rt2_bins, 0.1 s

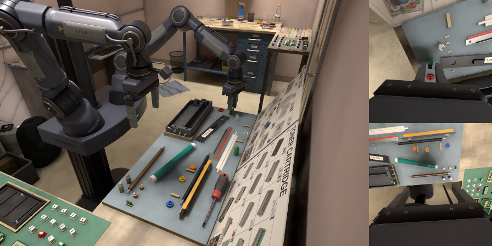R 442 -223 260, 0 0 -100, 0 -100 0, 110. L 590 260 59, 0 0 -100, -37 -93 0, 23. Base. Camera 818 -738 636, -36 75 -55, 91 42 -2

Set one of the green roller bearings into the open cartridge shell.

0 128 128 128 128 128 128 0 128 128 128 128 128 128 211 128 128 128
